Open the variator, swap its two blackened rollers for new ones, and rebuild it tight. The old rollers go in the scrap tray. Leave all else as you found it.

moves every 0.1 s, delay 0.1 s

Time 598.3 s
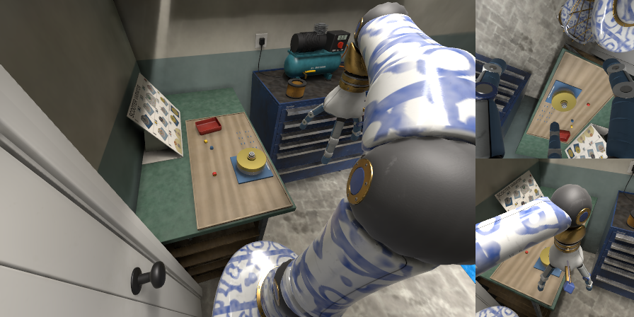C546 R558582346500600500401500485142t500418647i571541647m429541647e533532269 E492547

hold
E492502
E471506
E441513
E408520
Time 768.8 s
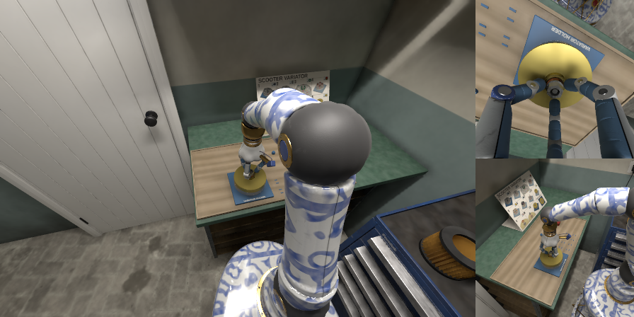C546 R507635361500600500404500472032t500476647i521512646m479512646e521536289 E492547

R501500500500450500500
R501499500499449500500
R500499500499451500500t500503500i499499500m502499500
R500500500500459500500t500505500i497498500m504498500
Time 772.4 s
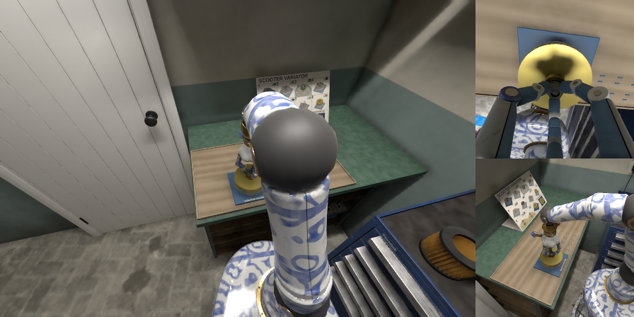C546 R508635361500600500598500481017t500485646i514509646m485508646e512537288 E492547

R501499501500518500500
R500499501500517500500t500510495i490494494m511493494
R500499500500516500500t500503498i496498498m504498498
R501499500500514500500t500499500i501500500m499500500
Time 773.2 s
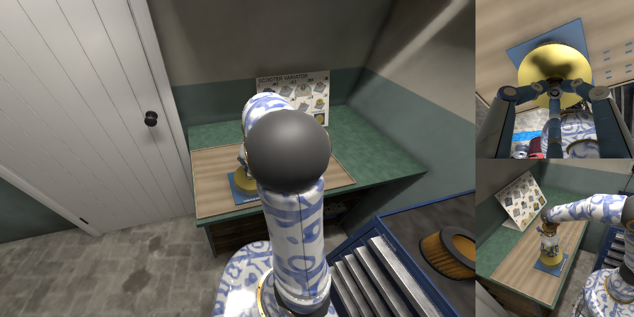C546 R508635361500600500579500438022t500482646i517509646m483510647e510538288 E492547

R500500500500502500500t500495500m496502500
R500500500500490500500
R500500500500473500500
R500500500500458500500
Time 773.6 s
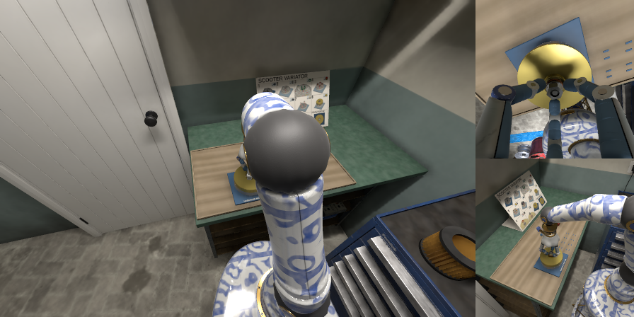C546 R507636361500600500582500443031t500476646i520512646m479512647e510538288 E492547

R500500500500450500500
R500499500500449500500
R500499500499450500500
R500500500499449500500
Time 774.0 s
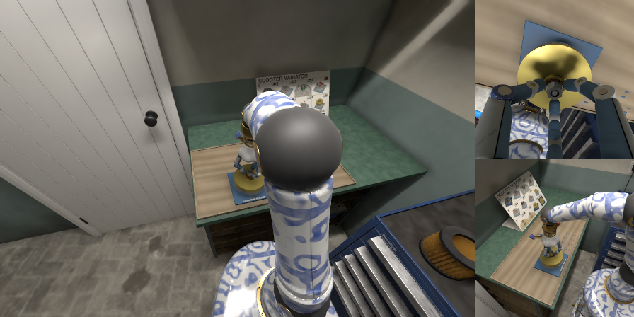C546 R507635361500600500599500513032t500476646i520512646m479512647e513537288 E492547

R500500500500449501500
R500500500500449501500
R501500500499449500500
R500500500499450500500
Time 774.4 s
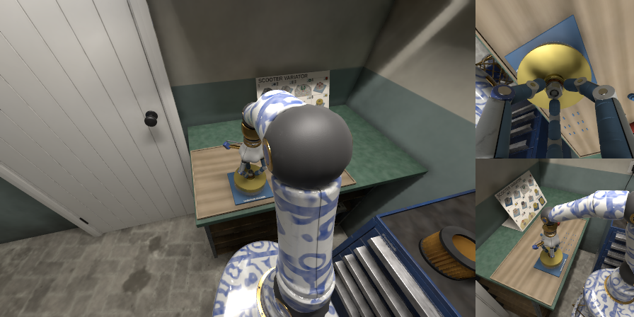C546 R507636361500600500561500579032t500476646i520512646m479512647e516537288 E492547

R500499500500450500500
R500499500500449500500
R500500500499449500500
R500500500499449500500
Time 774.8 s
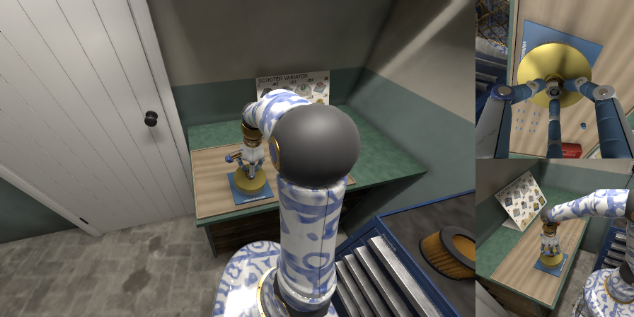C546 R508635361500600500488500599032t500476646i520512646m479512647e518536289 E492547

R500500500500450500500
R500500500500449501500e500500499
R500500500499449500500
R500500500500449500500
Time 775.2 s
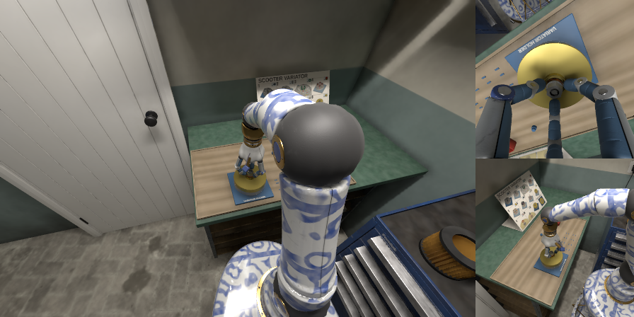C546 R508635361500600500423500563032t500476646i520512646m479512647e519536289 E492547

R500499500500449500500
R500499500500449500500
R500500500499450500500
R500500500499449500500
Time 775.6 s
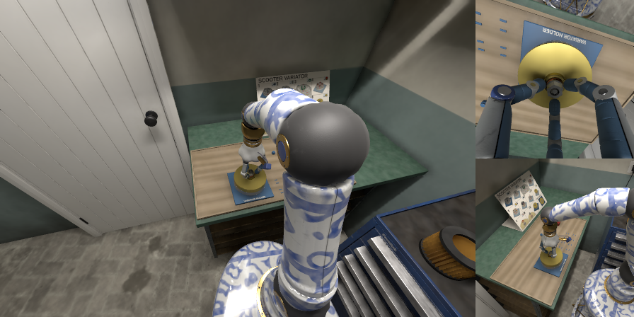C546 R508635361500600500400500491032t500476646i520512646m479512647e520536289 E492547

R500500500500449500500
R500500500500449500500
R500500500500450500500
R500500500500451500500t500502500i499499500m503499500
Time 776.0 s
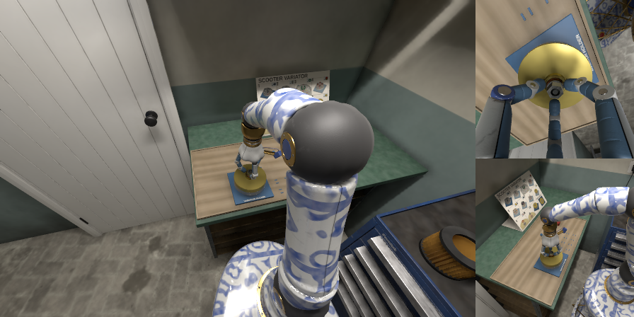C546 R508635361500600500435500424032t500476646i520512646m479512647e522536290 E492547

R500499499500459500500t500505500i497498500m504498500
R500499500500469500500m504498500
R501500500500484500500t500505500i497498501m504497500
Rt500505500i497498500m504497500
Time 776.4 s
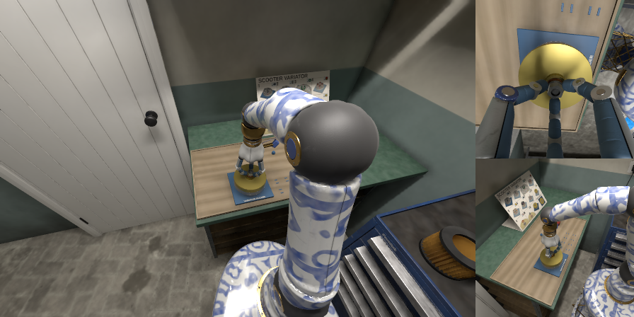C546 R507635361500600500484500401024t500481646i518510646m483510647e523536290 E492547

Rt500505500i496498500m504497500
Rt500499500i495497500m500500499
R500500500500504500500t500504498i496497498m506497497
R500500500500523500500t500509495i490494494m512493493
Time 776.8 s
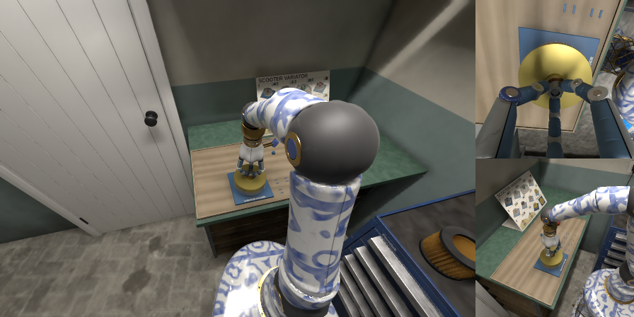C546 R508635361500600500485500401020t500482647i516509647m484509647e523536290 E492547

R500500500500544500500t500510495i489494493m513492493
R500500500500553500500t500510495i488494493m513492493
R500500500500555500500t500511495i486494493m513491493
R500499500500555500500t500512495i485493492m515490492
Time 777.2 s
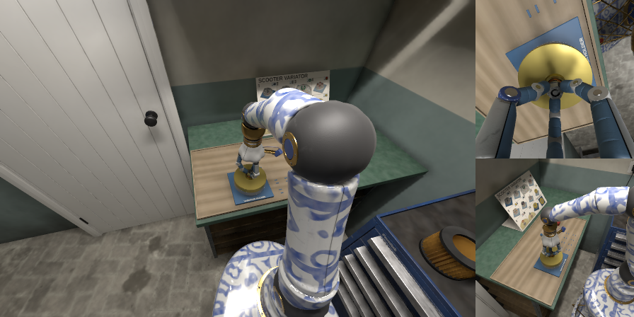C546 R508636361500600500428500430018t500484646i515508646m485509646e522536290 E492547

R500499500501555500500t500513494i484492491m516490491
R499499500501554500500
R499499500500555500500e493500499
R499500500500555500500
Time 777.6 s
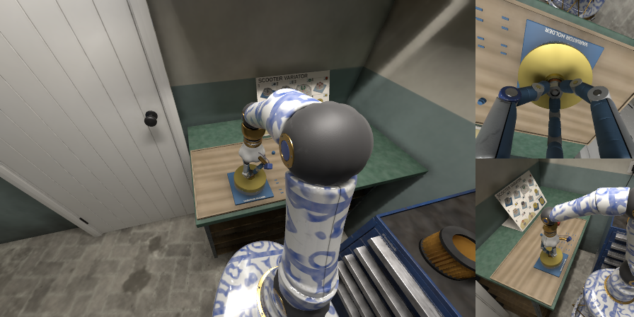C546 R508636361500600500400500506017t500484646i515508646m486508646e521536289 E492547

R499499500500555500500
R500499500500555500500
R500500500500556500500
R499499500501555500500
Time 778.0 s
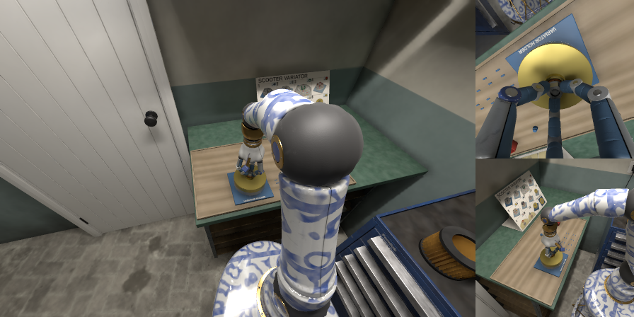C546 R508636361500600500438500578017t500484646i515508646m486508646e519536289 E492547

R499499501501555500500
R499499501500555500500
R500499501500555500500
R500500501501555500500i486492492
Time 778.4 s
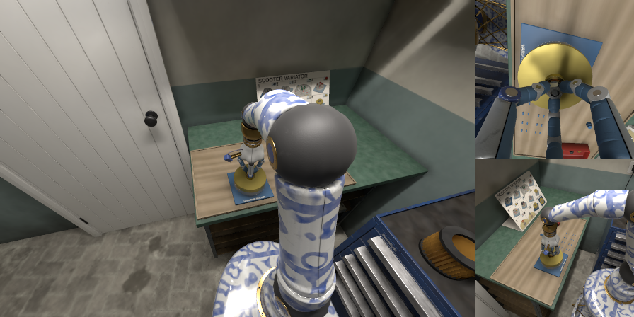C546 R508636361500600499517501599017t500484646i514508646m485507646e517537289 E492547

R500500501501555500500
R500499501501555500500e492501498
R500499501500556500500
R500500501500555500500
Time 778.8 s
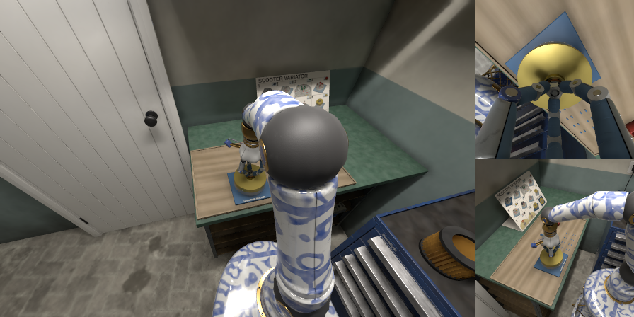C546 R508636361500600500585500553017t500484646i514508646m485508646e515537288 E492547

R500500501501555499500
R500499500501555499500
R500500500500554500500t500510496i490494495m512493494
R501500501500548500500t500503498i496498498m504497498
